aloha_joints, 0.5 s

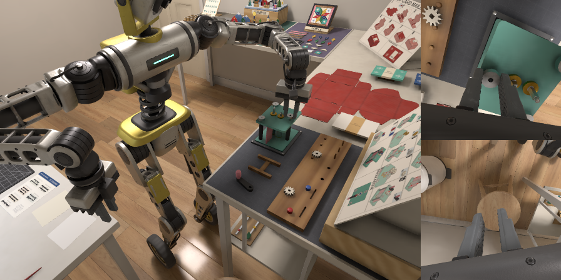R joints 70 92 -69 130 -89 90 8, 301 -358 194, 0 0 -100, -50 87 0, 20. L joints 46 70 -50 117 -103 94 147, 372 320 134, 0 0 -100, -96 -27 0, 23. Torso joints 444. Base. Camera 763 -420 715, -57 50 -65, 71 70 -8
[0.803, 1.218, -0.871, 2.040, -1.805, 1.644, 2.566, 0.21, 1.224, 1.600, -1.208, 2.263, -1.552, 1.575, 0.144, 0.18, 0.444, 0.000, 0.000, 0.000]

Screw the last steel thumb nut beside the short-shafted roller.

[0.792, 1.217, -0.877, 2.035, -1.815, 1.630, 2.563, 0.01, 1.224, 1.601, -1.208, 2.264, -1.552, 1.575, 0.144, 0.18, 0.444, 0.000, 0.000, 0.000]
